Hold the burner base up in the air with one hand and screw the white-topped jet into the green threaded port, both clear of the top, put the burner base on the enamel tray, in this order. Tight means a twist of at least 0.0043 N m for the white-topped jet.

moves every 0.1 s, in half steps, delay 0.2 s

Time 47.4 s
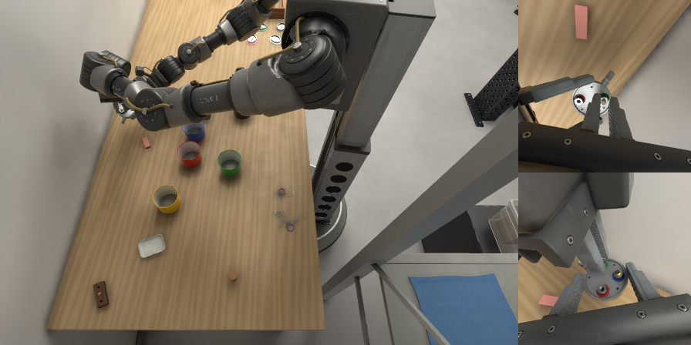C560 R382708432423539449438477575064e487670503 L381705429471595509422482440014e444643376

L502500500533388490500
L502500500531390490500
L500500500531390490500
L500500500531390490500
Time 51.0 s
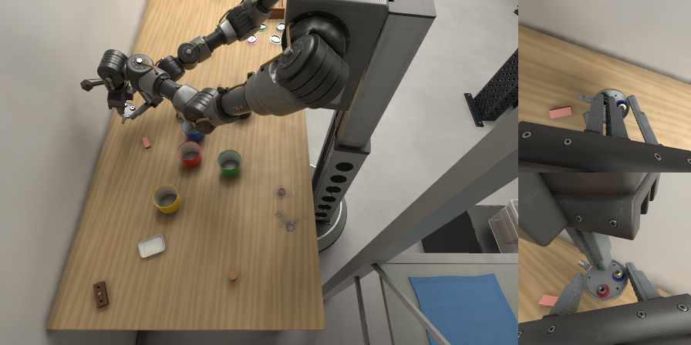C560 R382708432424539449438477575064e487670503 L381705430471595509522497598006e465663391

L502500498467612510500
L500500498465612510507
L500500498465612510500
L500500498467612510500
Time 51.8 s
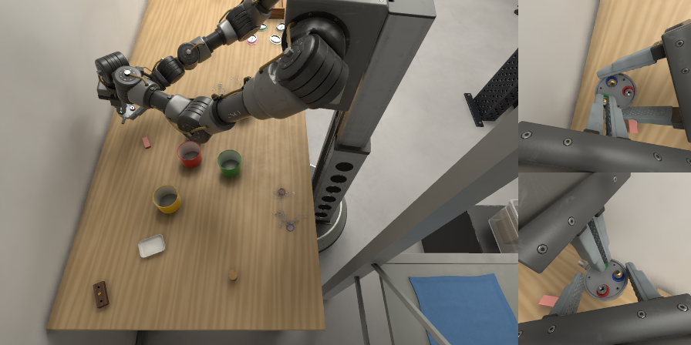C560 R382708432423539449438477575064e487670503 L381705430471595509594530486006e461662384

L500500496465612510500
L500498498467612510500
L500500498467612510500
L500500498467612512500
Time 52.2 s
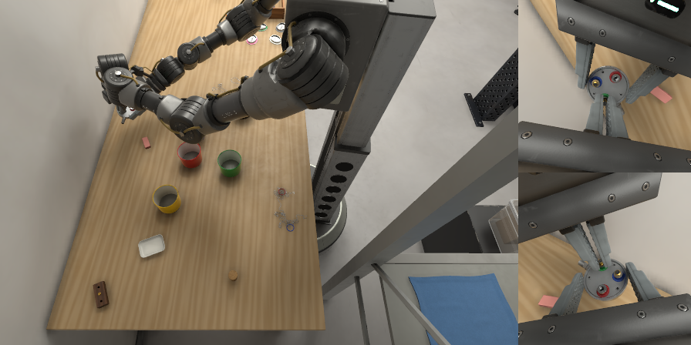C560 R382708432423539449438477575064e487670503 L381705430472595509554524419006e456658382

L500500498465612512500
L500498498465612510500e467462484
L500498498465612510500
L500500498467612510500
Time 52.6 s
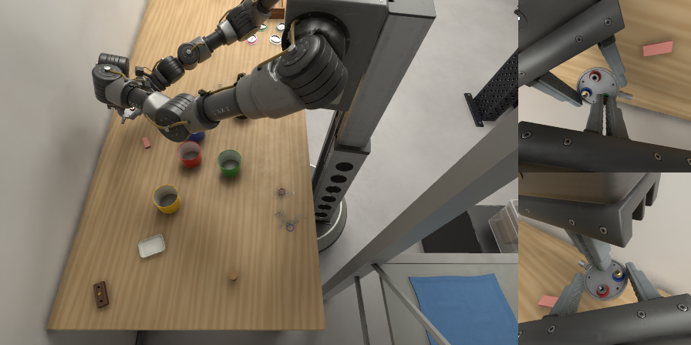C560 R382708432423539449438477575064e487670503 L381705430471595509480503402006e450651378

L500500498467612510500
L500498498467612510500
L500498498465612510500e482468493
L500498498467612510500
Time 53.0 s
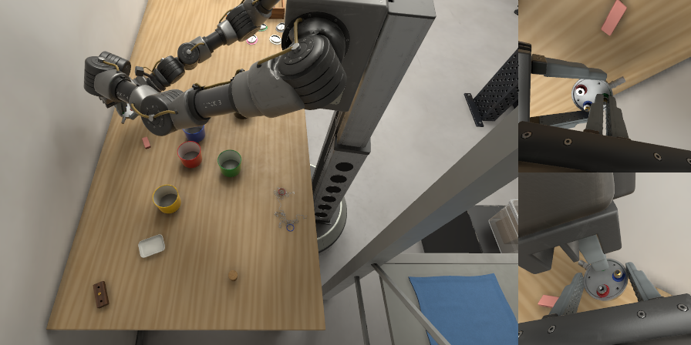C560 R382708432423539449438477575064e487670503 L381705430471595509419481445006e444643376

L500500498472588508500
L500500498486548505500
hold
hold
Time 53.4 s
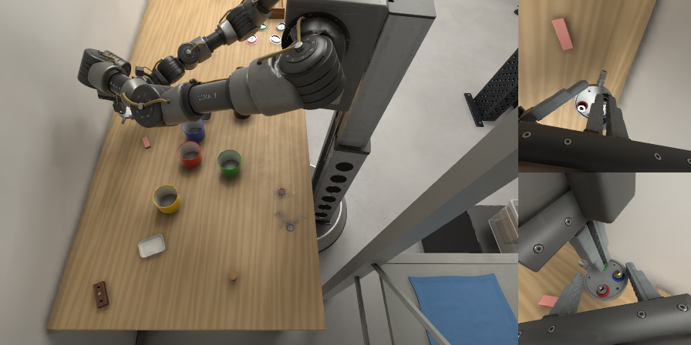C560 R382708432423539449438477575064e487670503 L381705430471595509404471503006e442638375

hold
L500500500498500500510
L500500500498500500507
hold
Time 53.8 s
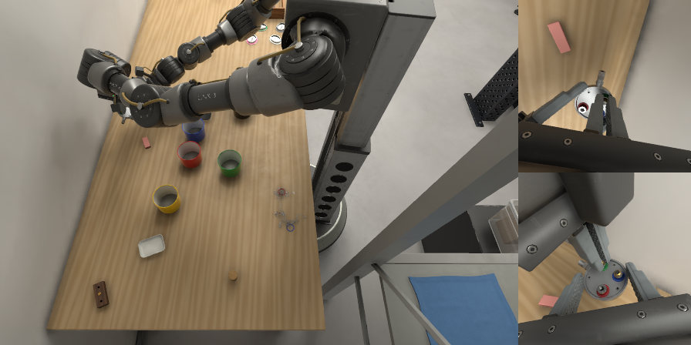C560 R382708432423539449438477575064e487670503 L381705429472595509404471505011e442638375

hold
L502498500502492500500
L502498500514458497500
L500500500526418492500
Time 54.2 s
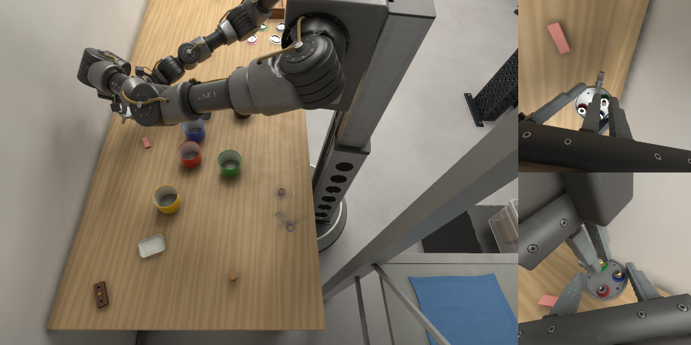C560 R382708432423539449438477575064e487670504 L381705429471595509404471500013e442638376

L500500500531396490500e518532505
L500500500533390490500
L500500500533390490500
L500500500533388490500
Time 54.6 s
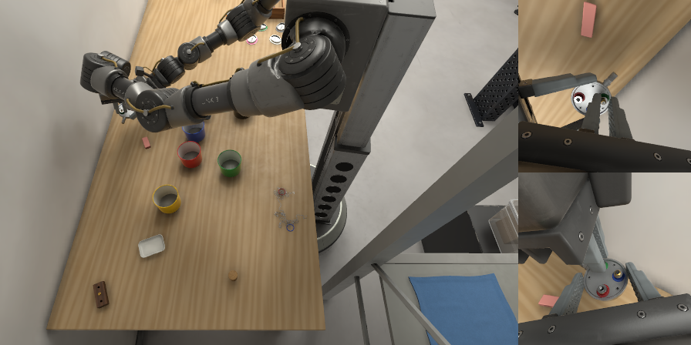C560 R382708432423539449438477575064e487670504 L381705429471595509422482440013e445644376

L502500502531390490500e531542514
L502500500531390490500
L502500500531390490500
L500500500533388490500
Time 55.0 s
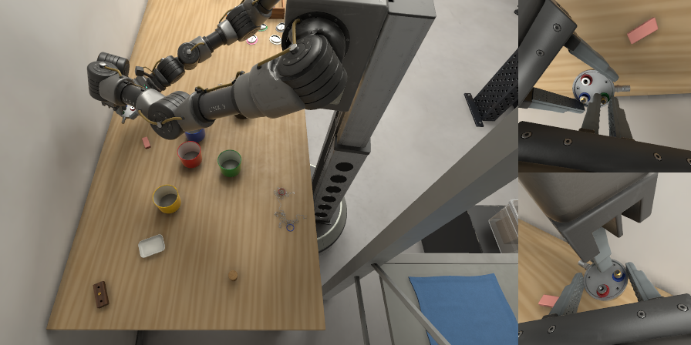C560 R382708432423539449438477575064e487670503 L381705429472595509486505401013e450651379

L500500500534390492500
L500500500532390492500
L500500500531390490500
L500500500531390490500
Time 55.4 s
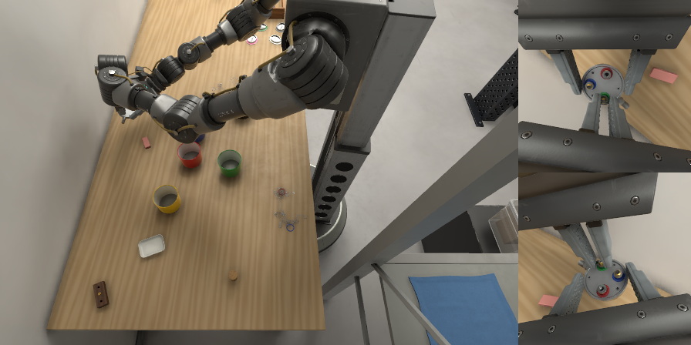C560 R382708432423539449438477575064e487670503 L381705429471595509559525423013e457658381

L500498500531390490500
L502500500533390490500
L500498500534390492500
L500500500532392492500
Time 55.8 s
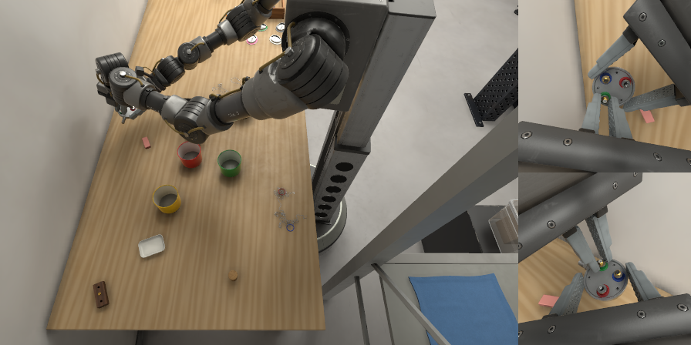C560 R382708432423539449438477575064e487670503 L381705429472596509596528503013e461662385

L500498502531390490500
L502500500531390490500
L500500500531390490500
L500500500533390490500
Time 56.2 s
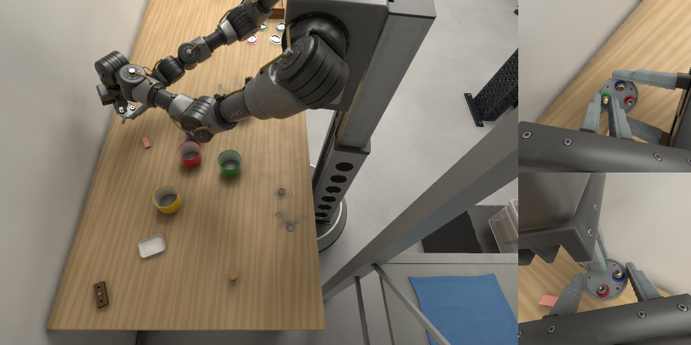C560 R382708432423539449438477575064e487670503 L381705429471595509573516566013e464664387

L500498500533390490500
L502500500531390490500
L500500500531388490500
L500500500529396490500e500482532
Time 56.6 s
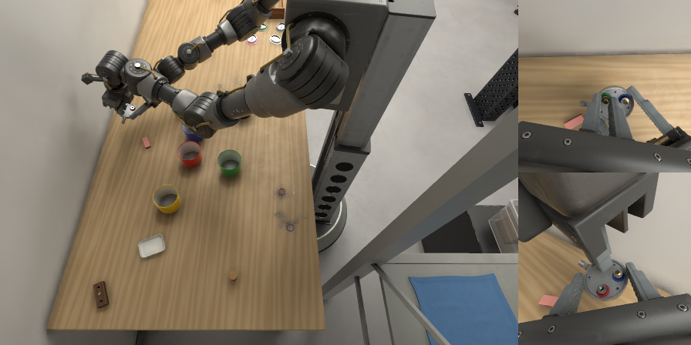C560 R382708432423539449438477575064e487670503 L381705429472595509507492599013e465663391

L500498500520432495500
hold
hold
L500500498500500500497
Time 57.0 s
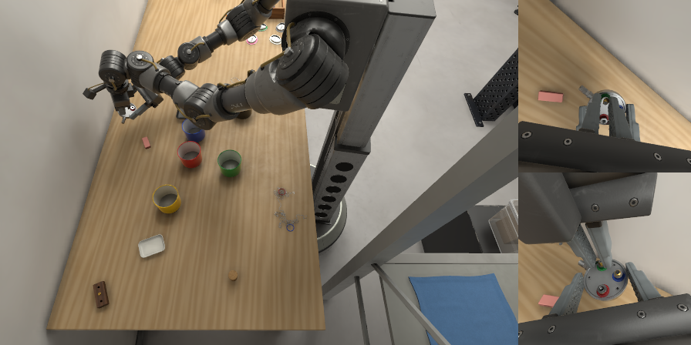C560 R382708433423539449438477575064e487670503 L381705429471595509458479588013e466661396

hold
hold
L502500502500502500497
hold
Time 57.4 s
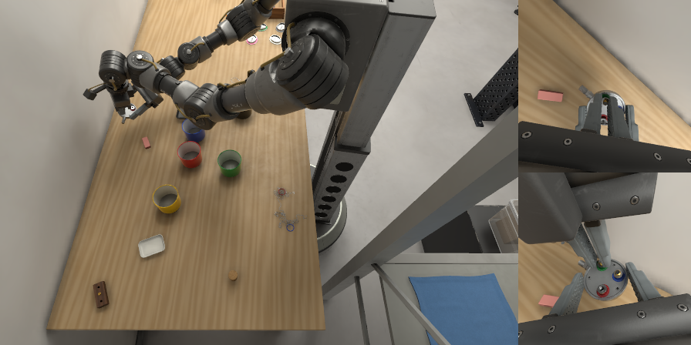C560 R382708432423539449438477575064e487670503 L381705429471595509458479588010e465661396

hold
L500500498498506500500
L500500498486542503500
L500500498474582508500
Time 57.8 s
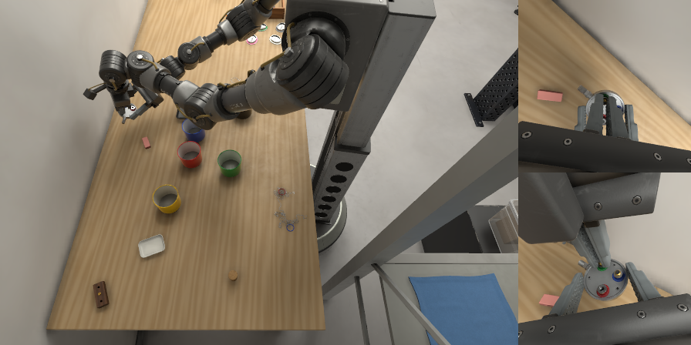C560 R383708432424539449438477575064e487670504 L381705429471595509459479589007e466661395

L502500498469606510500
L502500498467612510500
L502500498465612510500
L502502500465612510500
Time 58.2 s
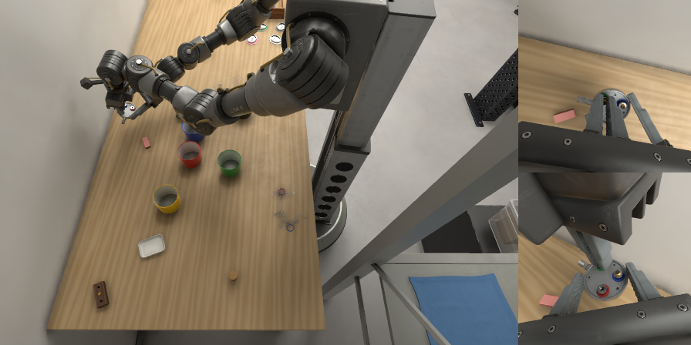C560 R383708432424539449438477575064e487670503 L381705429471595509522497598007e465663391

L502502498465612510500
L500500498467612510500
L500500496467614510500
L500500496467612510500
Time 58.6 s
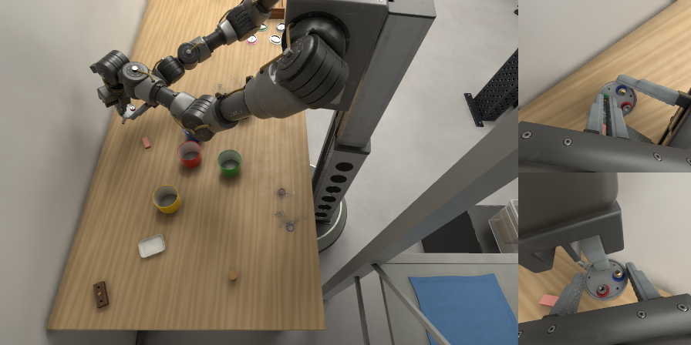C560 R382708432424539449438477575064e487670503 L381705430471595509587522544007e464664387

L500500498467612510500
L500500498465612510500
L500500498465612512500
L500500496465612512500
